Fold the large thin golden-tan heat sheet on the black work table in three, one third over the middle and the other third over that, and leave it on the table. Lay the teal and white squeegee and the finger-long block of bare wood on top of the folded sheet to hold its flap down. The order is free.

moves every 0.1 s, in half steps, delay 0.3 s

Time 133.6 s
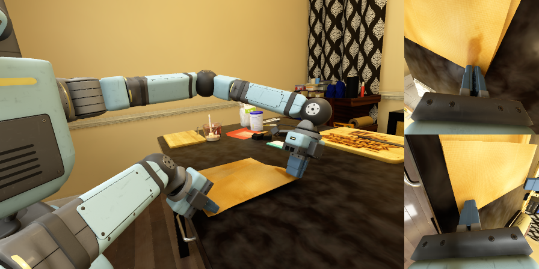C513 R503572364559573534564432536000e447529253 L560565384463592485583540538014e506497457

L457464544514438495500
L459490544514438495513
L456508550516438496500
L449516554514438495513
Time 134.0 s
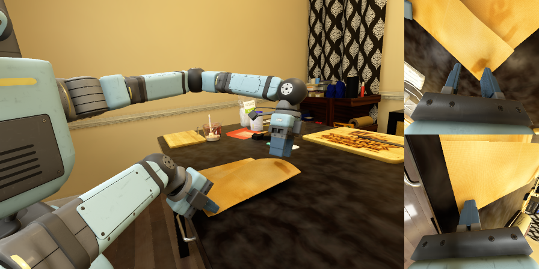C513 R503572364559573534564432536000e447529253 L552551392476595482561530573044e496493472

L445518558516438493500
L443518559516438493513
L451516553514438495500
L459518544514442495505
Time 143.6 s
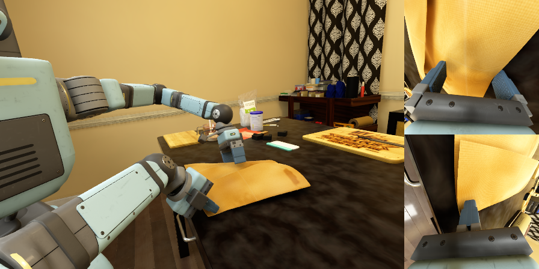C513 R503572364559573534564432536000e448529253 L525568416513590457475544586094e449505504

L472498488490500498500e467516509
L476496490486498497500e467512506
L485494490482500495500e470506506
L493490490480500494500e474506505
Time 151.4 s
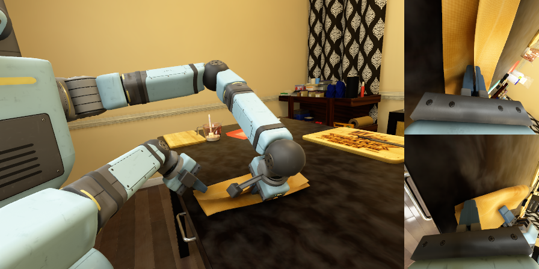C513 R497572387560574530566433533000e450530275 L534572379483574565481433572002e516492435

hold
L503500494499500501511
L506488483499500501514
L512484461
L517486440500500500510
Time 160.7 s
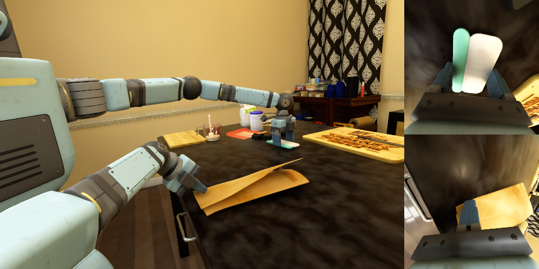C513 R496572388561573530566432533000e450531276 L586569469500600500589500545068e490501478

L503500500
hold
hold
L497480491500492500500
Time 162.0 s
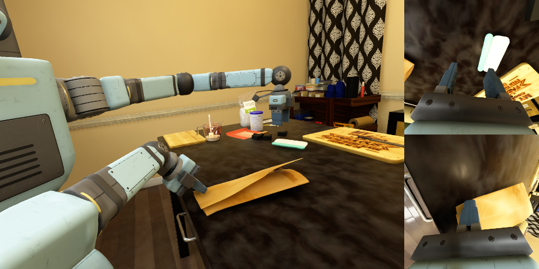C513 R496572388561573530566432533000e450531276 L577543451500600500565500576055e483496485

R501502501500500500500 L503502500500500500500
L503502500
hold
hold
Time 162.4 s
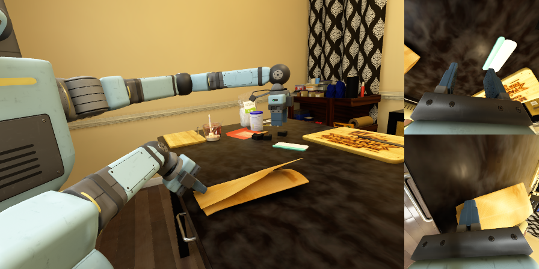C513 R496572388561573530566432533000e450531276 L574543447500600500559500581055e482496486

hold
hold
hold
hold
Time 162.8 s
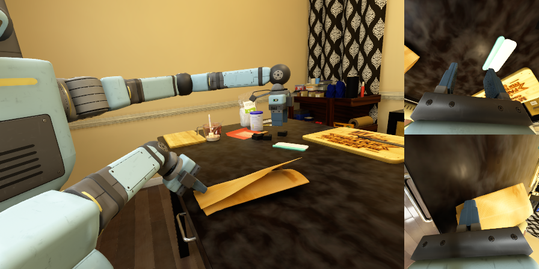C513 R497572388561573530565432533000e450530276 L574543447500600500559500581055e482496486

R501512499 L510512513500504500532
R501518499 L522524529500506500536
R501520499 L536538543500510500500
L545548551500512500529
L544552552501512501500
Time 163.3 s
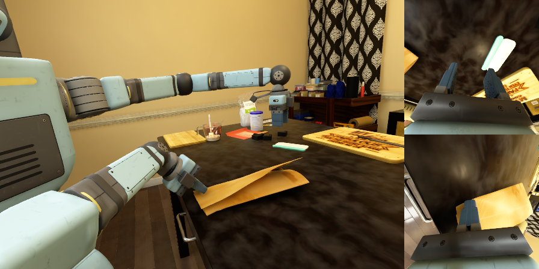C513 R497572388561573530565431533000e450530276 L576544449500600500560500580056e482496485

L541550549501512501500
L536548540500508500500
L529548533
L522544526
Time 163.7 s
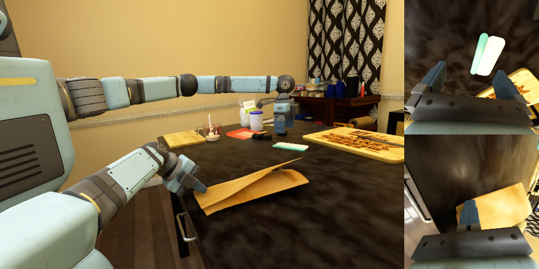C513 R496572388562572531564431533000e450531276 L584554459499600500567500574094e487497481

L517538517501500499500
L511522509
hold
L501502501
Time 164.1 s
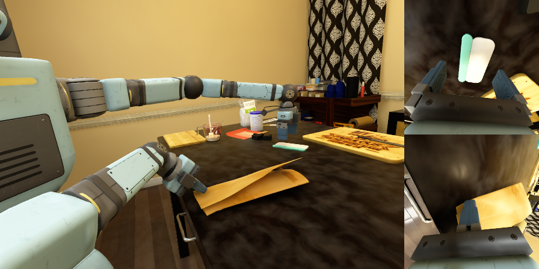C513 R497572388562572531564431533000e450531276 L590563466500600500569500573094e492500477

hold
hold
L510516496
L516530490499500501497e519500479
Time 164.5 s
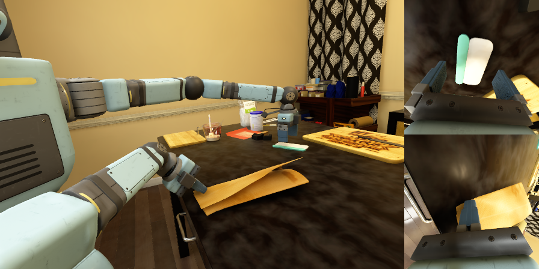C513 R497572388562572531564431533000e450531276 L590565466500600500569500573094e493501476

L516536490e520504478
L511532495
L506530497
L503528500
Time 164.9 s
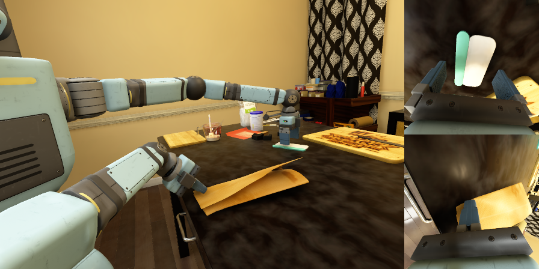C513 R497572388562572531564431533000e450531276 L592568465500600500569500572094e495501473

L501518501
hold
hold
L501504501500500500464
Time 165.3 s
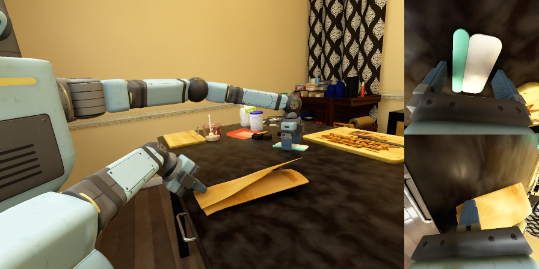C513 R497572388562572531564431533000e450531275 L593574464500600500569500573091e497503471

hold
hold
hold
L504500502
L504482502
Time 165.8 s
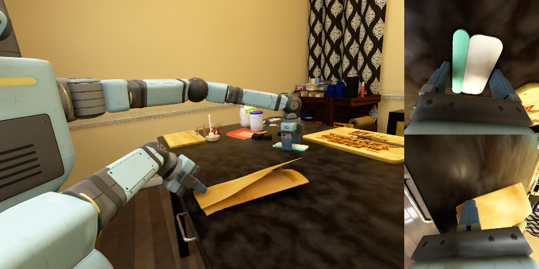C513 R496572388562572531564431533000e450531276 L593574464500600500569500573070e497503471

L503464500
L501454501
L501454501
L501472499
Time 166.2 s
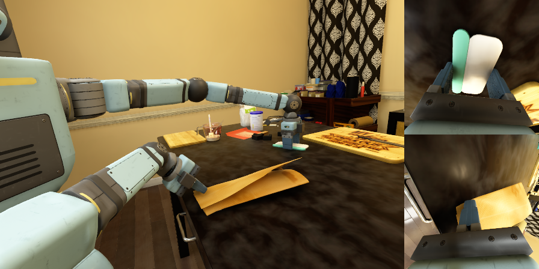C513 R497572388562572531564431533000e450531275 L593572464500600500569500573068e496503471

L503492500
hold
hold
hold
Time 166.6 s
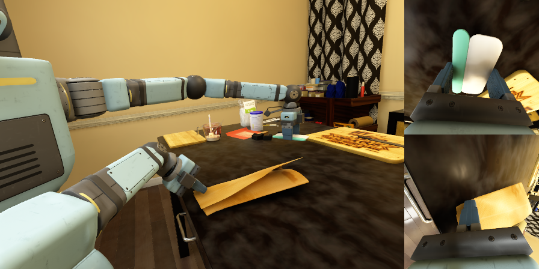C513 R496572388562572531564431533000e450531276 L593563464500600500569500573068e495500473

hold
L495480491500494500500
L488454478500486500500
L478432466500480500500
L470424451499474501500e477474522
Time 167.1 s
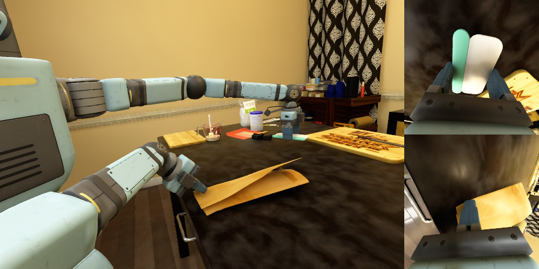C513 R497572388562572531564431533000e450531276 L593562464500600500568500573068e495500473

L458438433499468501500
L447460415499462501500
L440484405499462501500
L436498398499466501500
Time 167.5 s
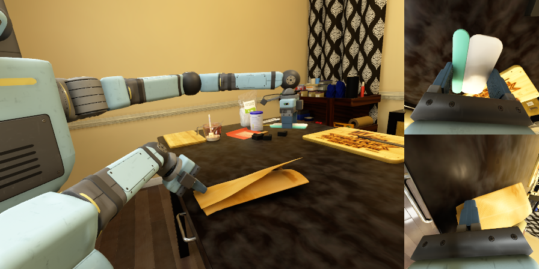C513 R496572388562572531564431533000e450531275 L587547455500600500555500584068e491496478

L433504395500468503500
L433504395500468503500e500496500
L433504395499466501500e506494494
L433504395499466501500e510494490
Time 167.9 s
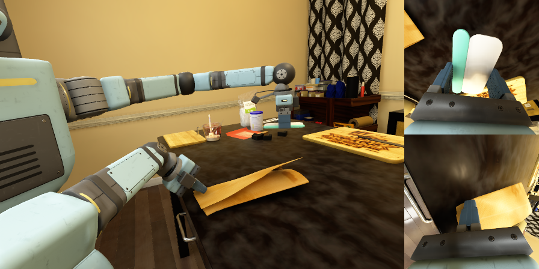C513 R496572388562572531564431533000e450531275 L573543434501600500530500595068e486496483

L433506395499466501500e516496485
L436506395499466501500e522494479
L439510401499464501500e526496475
L443520408499466501500e529494470
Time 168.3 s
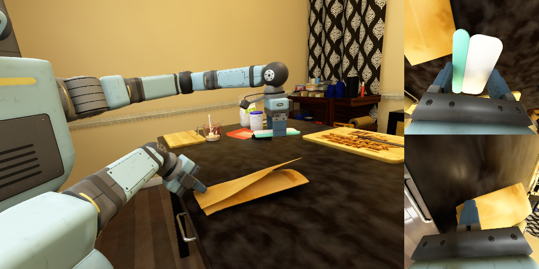C513 R496572388562572531564431533000e450531276 L558542411501600501505499600068e486495482

L456542428499478501500e526502472
L471560453e522510476
R503520500 L485574473
L492576486
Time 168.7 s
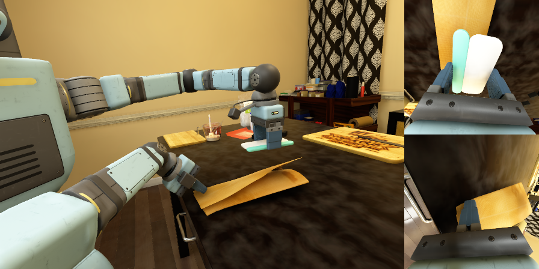C513 R496572388562572531564431533000e450531276 L544545390501600501480500598068e492493477

L495570491499500501500
L497558494
L500546497
L501536499
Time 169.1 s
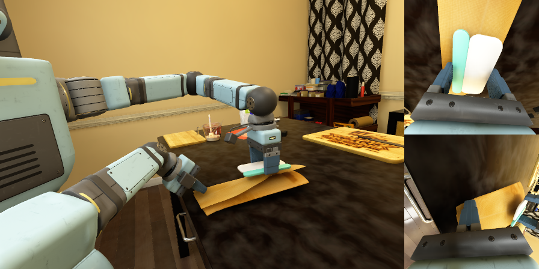C513 R496572388562572531564431533000e450531276 L540560385500600500478500598068e495496473

L503532500
L503530500500500500517
L501520501
hold
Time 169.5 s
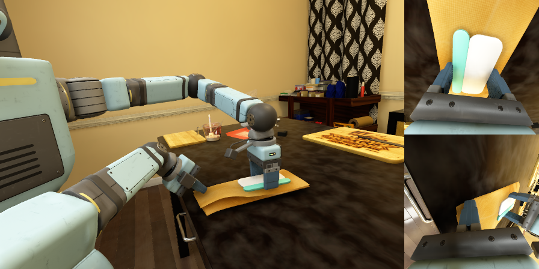C513 R496572388562572531564431533000e450531276 L540570384500600500478500598068e497499471

hold
L504500502
L504486502
L501468501
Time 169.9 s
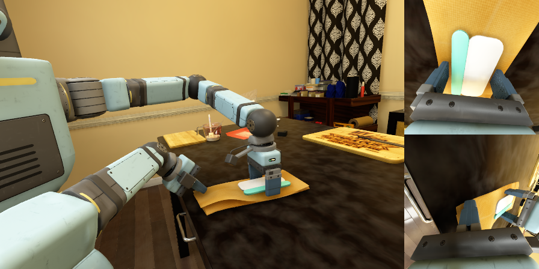C513 R496572388562572531564431533000e450531276 L540572384500600500478500598085e497500471

Re499504501 L501458501e494482506
L501460501
L503476500
L503494500
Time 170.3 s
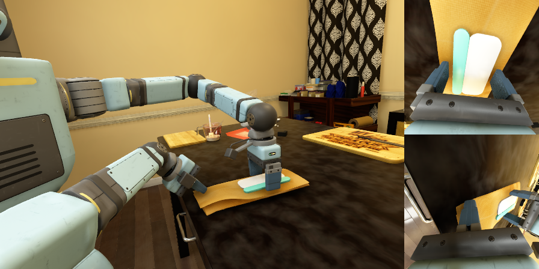C513 R496572388562572531564431533000e450531276 L540567384500600500478500598085e497500471

hold
hold
hold
hold
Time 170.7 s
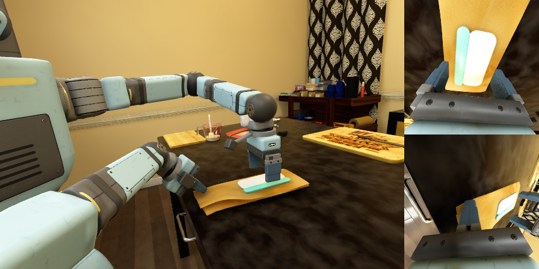C513 R496572388562572531564431533000e450530276 L540562384500600500478500598085e496497472

hold
R503506500 L508488520500498500497
R503492500 L515470541501496499500
R500478500 L518456563500494497497
R494468497499500501510 L521448577500494497492
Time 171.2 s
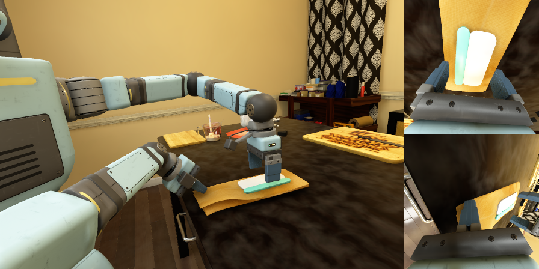C513 R496572388562572531565431533000e450530276 L540562384500600500478500598085e496497472

R485462495500500500509 L523454591503492497500
R473460492500500500518 L527470601503492497493
R467454479 L533486610502490496500
R464450462500500500532 L534496620503488494495
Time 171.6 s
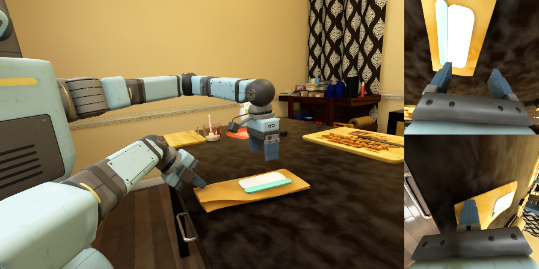C513 R496567387561573530566432533000e451528275 L545552399502600500474500597074e489497480

R479454437e497486436 L534500622503488494500
R495462416501500501531 L535502621503490494494
R507468400 L535502621503490494500
R512468391500500500512 L534502622504490496500
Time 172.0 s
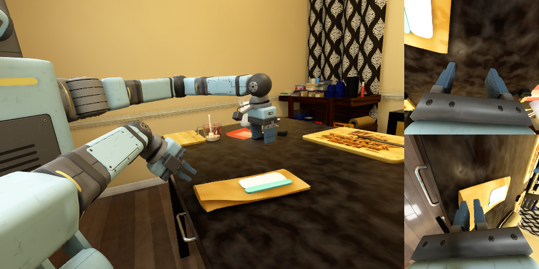C513 R489556381561573530565432533023e452523269 L552549424505600502466500594062e477498490

R513466389 L534500622504490496500
R514468387499500501511 L535500621503490494500
R514468387 L535502621503488494500
R513468389500500500510 L534502622503488494500
